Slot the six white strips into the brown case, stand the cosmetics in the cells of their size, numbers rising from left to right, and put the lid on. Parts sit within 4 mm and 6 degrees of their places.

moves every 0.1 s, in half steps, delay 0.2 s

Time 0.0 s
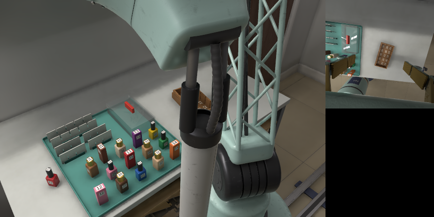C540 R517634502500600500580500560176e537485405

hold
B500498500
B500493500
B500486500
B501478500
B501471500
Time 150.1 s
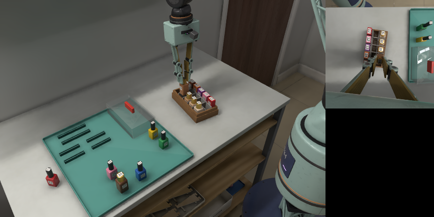C540 R518670508506599489412500452023e582498478

R505510497505500503500
R506520491513500505500
R506530485517500508500
R505536487515498508500
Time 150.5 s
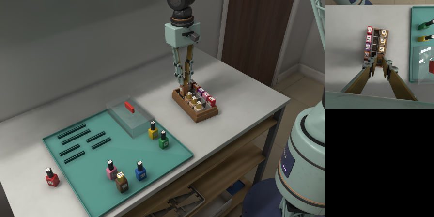C540 R519672508504600491412500452023e582498478

R504538493509498504500
R501532496
R500524500
hold
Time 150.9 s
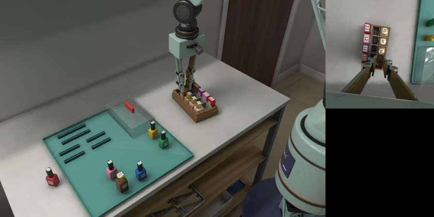C540 R520680506500600501412500452023e581498475

R500502500
hold
hold
R500502500500500502510
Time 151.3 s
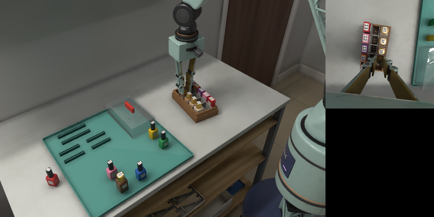C540 R520682506500600500412500452023e578500476

R500502500500500502508
hold
hold
hold
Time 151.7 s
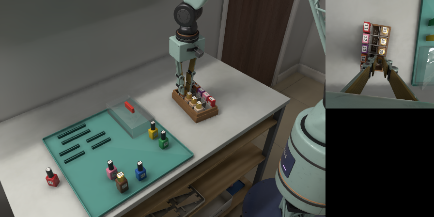C540 R520682506500600501412500452023e579499476

R500502500498500500500
R500496500
R500472500
R499450498500502500500
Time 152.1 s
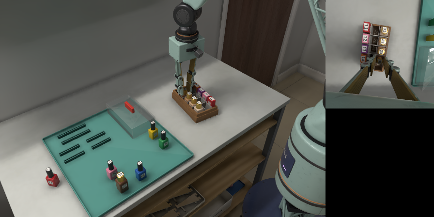C540 R520683506500600500412500452031e578500476

R493448484500506500500
R481464465500512500511
R464480434500522500500
R450492406500530500500
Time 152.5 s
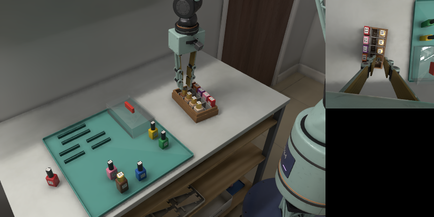C540 R519673503500600500411500455031e584496472

R443500392498536500500
R442500388498538500500
R442500388498538501500
R442500386496538501500
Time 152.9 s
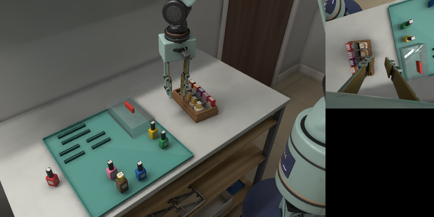C540 R508671483500600502403501478042e581496462

R442502386495538503500
R438502385495538503500
R442500386495536503500
R440502387495536503500
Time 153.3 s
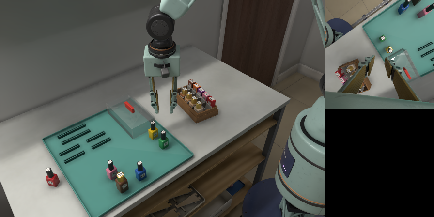C540 R495671458501600502400501507042e573498450

R440502387495538503500
R440502387495538503500
R440502387493538503500
R440502386495538503500
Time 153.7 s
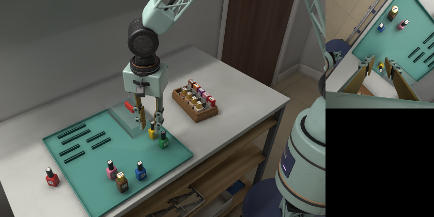C540 R482671433501600503406500535042e566502437

R442506388495538503500
R444508388495536503500
R448508404495532503500
R457512420495526503500
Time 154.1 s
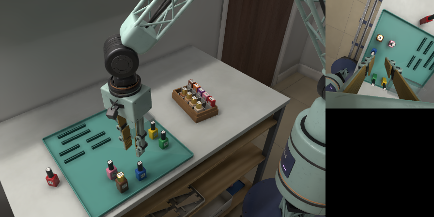C540 R470672408501600502421499561042e557508425

R470514446495518503500
R481514467496510501500
R491508486
R497504497497502503500
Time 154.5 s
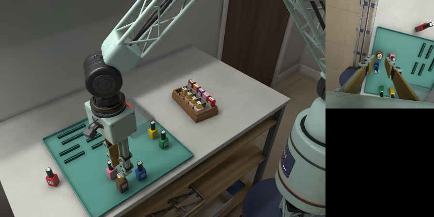C540 R462674393501600502432499573042e551515415

hold
hold
R500526502
R500548500
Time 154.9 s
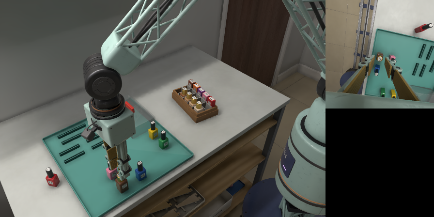C540 R461675392500600500434499575042e550515414

R498542500
R500514500500500500475
hold
R500502500
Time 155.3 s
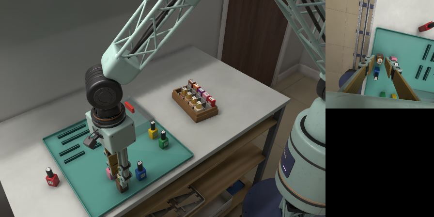C540 R461682392500600500434500575042e546518414

hold
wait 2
R500496500
R500476500500500500490
R503448505
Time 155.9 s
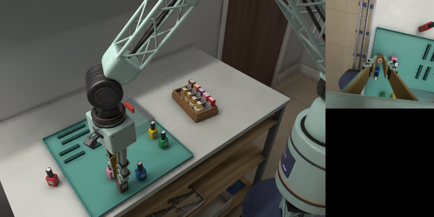C540 R461682392500600500434500575023e546519414

R511416523500494500500
R518400545498486500500
R532414575499476498500
R545440599500470498500
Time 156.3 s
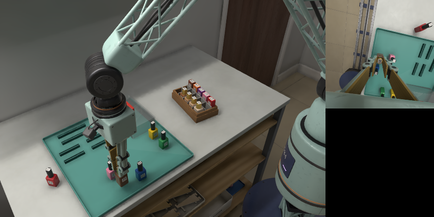C540 R462674393499600501433499575023e552513416

R552468613502466499500
R554484619503462497500
R552498619503462497500
R554500619505464497500
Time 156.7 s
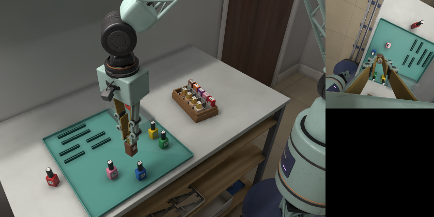C540 R471657414498600499418499557023e566502428

R556500622505462497500
R556502622505462497500
R554502621505462497500
R554500619504462499500
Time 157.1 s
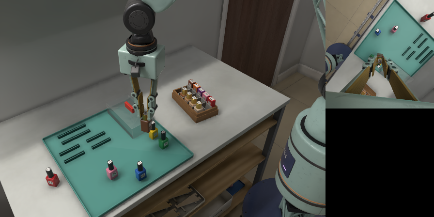C540 R481657437499600498406499535023e575497441

R554502621505464497500
R556500622505464497500
R554502621505462497500
R556502622507462497500
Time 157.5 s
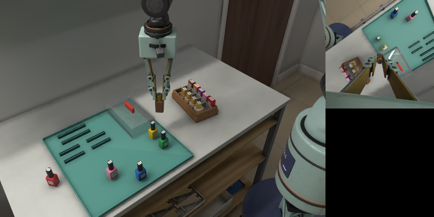C540 R494657467499600498400499503023e582494453

R554506619507462497500
R553506617504464499500
R547510607504468499500
R541514590505472497500
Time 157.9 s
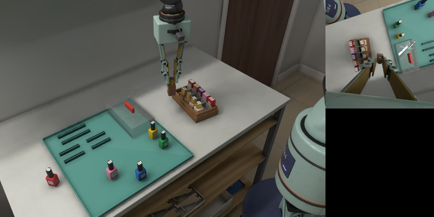C540 R506657493499600498403499474023e588493464

R527516562507480497500
R516516537507490497500
R507512514505496497500
R501506504502498499500
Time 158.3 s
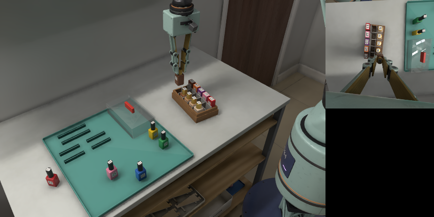C540 R514660512499600498411498455023e590494473

hold
hold
R498520500
R498538500500498500500
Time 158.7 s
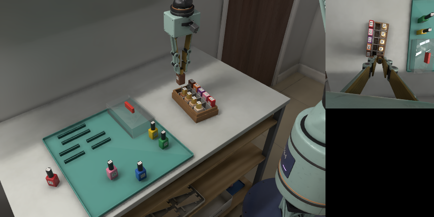C540 R515661514500600500412500453023e589494473

R498540500
R498526500
R498516501
R500512502
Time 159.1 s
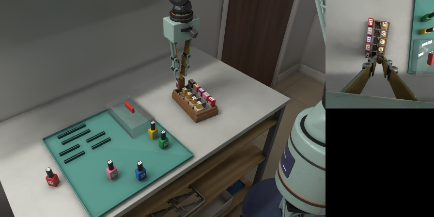C540 R515667514500600500412500452023e585496476

R502506500
R504504499
R507504497
R505510497
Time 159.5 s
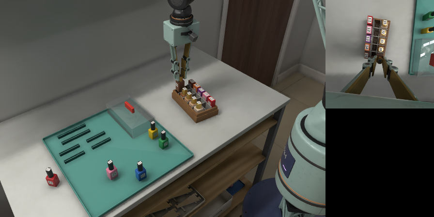C540 R515670514500600500412500452023e583497477

R500520498
R498530501
R498536501
R500540500
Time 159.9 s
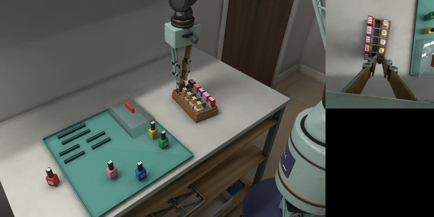C540 R516673514500600500412500452023e582498477

R500532500
R500522500
R500510500
R500504500
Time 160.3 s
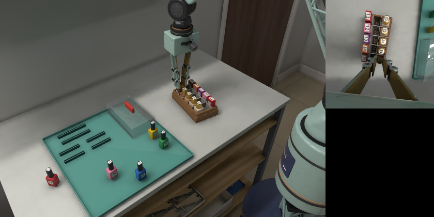C540 R515681514500600500412500452023e577502480

hold
hold
R500504500500500500510
R500504500500500500508
hold
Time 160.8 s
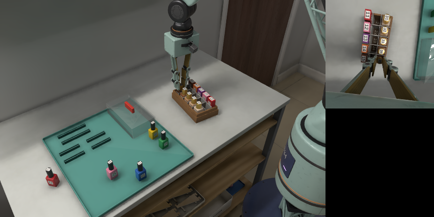C540 R515682514500600500412500452023e576502481

hold
R500484500
R500456500
R496444489500508500500
